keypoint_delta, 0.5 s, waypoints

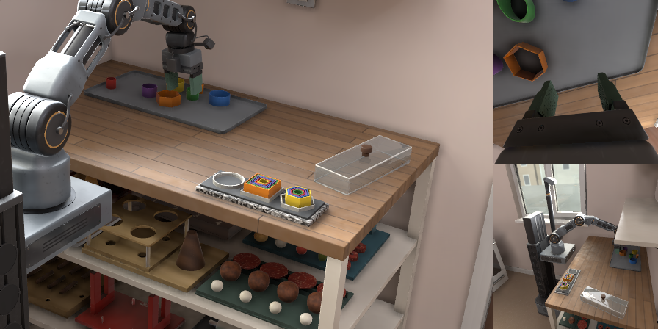R -117 744 2069, 11 99 2, 83 -8 -55, 68. Base. Camera 827, 3 42 91, 100 -7 0

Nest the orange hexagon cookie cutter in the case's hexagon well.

R455518565509489541500503528 B500500500
